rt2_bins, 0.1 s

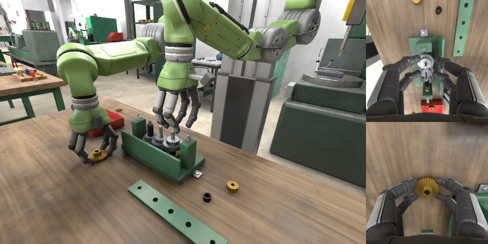R 635 -144 854, 0 0 -100, -100 1 0, 34, tips 19 -25 146, 18 25 146, -18 26 146, -18 -26 146. L 515 59 977, 0 0 -100, 100 -9 0, 26, tips 18 21 146, 18 -21 146, -18 -21 146, -18 21 146. Base. Camera 832 311 1176, -72 -54 -44, -61 79 3

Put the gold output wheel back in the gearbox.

0 128 128 129 128 128 128 217 128 128 128 128 128 128 128 128 128 128 128 128 134 144 128 128 128 119 200 128 128 128 128 128 128 128 128 128 128 128 128 128 128 128
